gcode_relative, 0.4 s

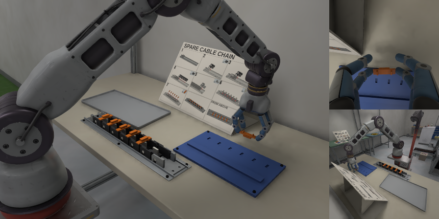R 936 -214 897, 12 3 -99, 10 -99 -2, 51, tips 18 -34 147, 18 33 146, -18 35 147, -18 -35 147. Base. Camera 154 -574 1341, 64 64 -42, 71 -70 3

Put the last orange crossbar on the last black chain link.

G91 G1 X-25.7 Y15.3 Z14.2 A13.4 B-6.5 C25.0 S51.7
M100 (middle) 0.0 -1.2 0.3
M100 (ring) 0.0 1.2 0.4
